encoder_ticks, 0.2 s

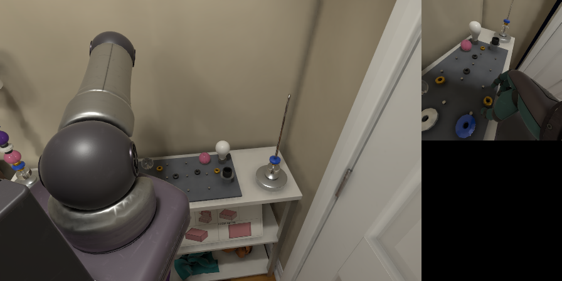R joints -29 87 17 112 62 -66 49, 365 139 50, 39 18 -91, 42 -91 0, 36, tips 15 12 124, 15 82 126, 6 44 74, -10 41 66, -22 39 59. Torso joints 855. Base. Camera -117 -219 765, 74 23 -64, 30 -95 0
1718,3033,2237,3317,2753,1294,2604,36,15,12,124,15,82,126,6,44,74,-10,41,66,-22,39,59,855,0,0,2048

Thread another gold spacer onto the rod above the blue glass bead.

1718,3036,2236,3314,2752,1295,2605,33,15,17,124,15,79,126,6,44,74,-10,41,65,-21,39,59,855,0,0,2048
